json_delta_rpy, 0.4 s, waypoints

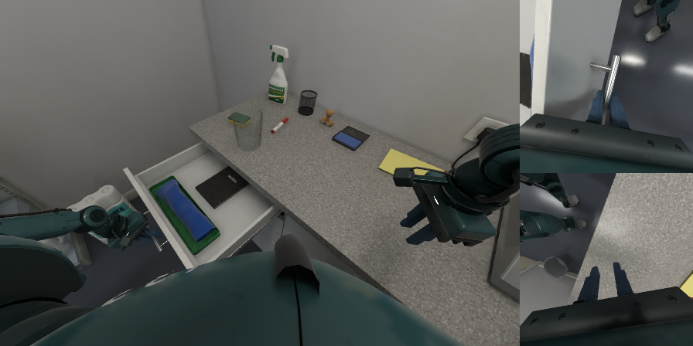R 311 -271 311, 1 0 -100, 100 -2 1, 26. L 322 416 31, 20 -37 -90, -72 57 -40, 12. Base. Head 8 48. Camera 106 11 670, 66 9 -74, 14 -99 0

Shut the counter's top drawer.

{"right": {"position": {"x": 0.7, "y": 0.0, "z": -0.2}, "rotation": {"roll": -0.2, "pitch": 0.3, "yaw": 0.0}}, "left": {"position": {"x": 79.0, "y": -59.6, "z": 0.0}, "rotation": {"roll": -6.4, "pitch": -7.7, "yaw": 0.3}, "grip": 0.07}, "base": {"forward": 0.1, "left": -0.1, "turn_left": 0.0}}
